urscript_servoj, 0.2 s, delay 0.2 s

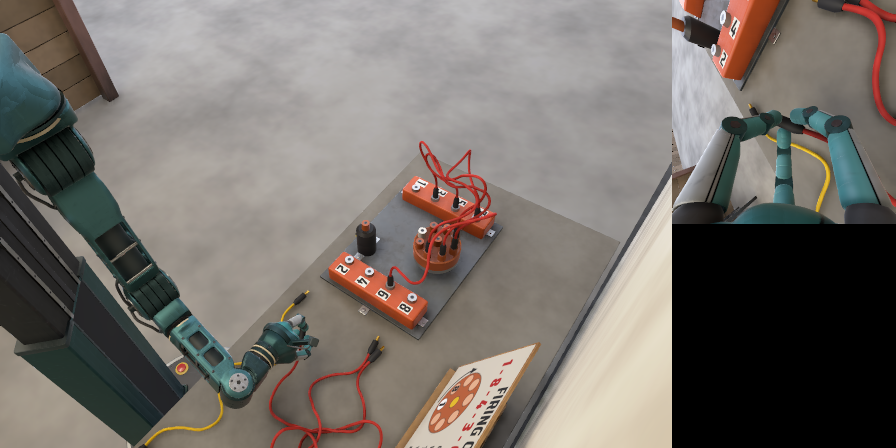R joints 52 9 66 80 -100 74, 418 -104 77, 43 53 -73, -47 -56 -68, 14, tips 0 -12 153, 15 9 152, -15 9 152. Torso joints 814. Base. Camera 493 -705 1180, 4 64 -77, 99 -15 -8
servoj([0.9140, 0.1652, 1.1510, 1.3957, -1.7528, 1.2959])
rq_move(230)
set_thumb([0.000, -0.012, 0.153])
set_index([0.015, 0.009, 0.152])
set_middle([-0.015, 0.009, 0.152])
set_torso([0.814])
set_base([0.000, 0.000, 0.0000])

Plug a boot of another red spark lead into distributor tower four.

servoj([1.0211, 0.1599, 1.2799, 1.6027, -1.8646, 1.5396])
rq_move(255)
set_index([0.003, 0.003, 0.147])
set_middle([-0.003, 0.002, 0.146])
set_base([0.000, 0.000, 0.0002])
